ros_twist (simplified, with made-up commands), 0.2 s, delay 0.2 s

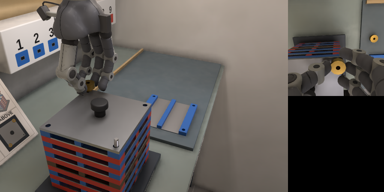R 645 193 203, 0 -1 -100, 14 -99 1, 23, tips 0 -20 175, 30 14 176, 0 26 178, -30 15 176. Base. Camera 270 530 462, 47 -72 -51, -82 -57 4

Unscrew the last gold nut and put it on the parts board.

twist: {linear: {x: -0.002, y: -0.008, z: 0.000}, angular: {x: 0.01, y: -0.04, z: 1.96}}
gripper: {position: 0.008}
thumb: {thumb_x: 0.000, thumb_y: 0.000, thumb_z: 0.000}
index: {index_x: 0.000, index_y: 0.000, index_z: 0.000}
middle: {middle_x: 0.000, middle_y: 0.000, middle_z: 0.000}
ring: {ring_x: 0.000, ring_y: 0.000, ring_z: 0.000}
cmd_vel: {linear: {x: 0.000, y: 0.000}, angular: {z: 0.00}}
